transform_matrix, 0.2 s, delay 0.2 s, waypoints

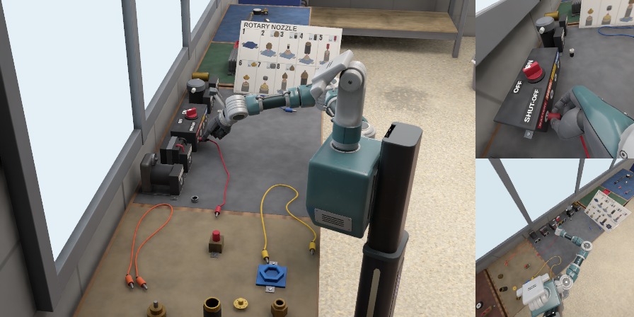R 667 -314 50, 57 40 -72, 25 -92 -31, 0, tips 9 41 121, 15 63 125, 7 45 62, -10 43 56, -22 42 51. Base. Camera -318 1355 1128, 38 -76 -52, -89 -45 0
matrix: 0.780 0.252 0.573 0.667 0.004 -0.917 0.398 -0.314 0.625 -0.309 -0.717 0.050; gripper: 0.000; thumb: 0.009 0.041 0.121; index: 0.015 0.063 0.125; middle: 0.007 0.045 0.062; ring: -0.010 0.043 0.056; little: -0.022 0.042 0.051
base: 0.000 0.000 0.000

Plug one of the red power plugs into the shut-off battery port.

matrix: 0.767 0.285 0.576 0.679 0.019 -0.906 0.423 -0.296 0.642 -0.314 -0.700 0.056; thumb: 0.020 0.072 0.104; index: 0.023 0.024 0.105; middle: 0.007 0.045 0.063; ring: -0.011 0.044 0.056; little: -0.022 0.042 0.050
